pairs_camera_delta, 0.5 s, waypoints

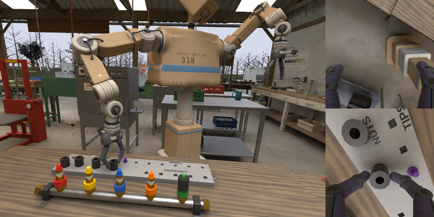R -207 228 692, -4 97 23, 57 -17 81, 34, tips 0 -25 146, 0 26 146. L 601 -170 888, -4 97 23, -90 7 -44, 126, tips 0 75 146, 0 -74 147. Base. Camera 1275, 4 -97 -23

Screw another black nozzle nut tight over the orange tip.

R: position x=+0 y=+0 z=+0 grip=-19 thumb thumb_x=+0 thumb_y=+9 thumb_z=-2 index index_x=+0 index_y=-12 index_z=-3 | L: position x=+0 y=+0 z=+0 | base forward=+0 left=+0 turn_left=+0.0
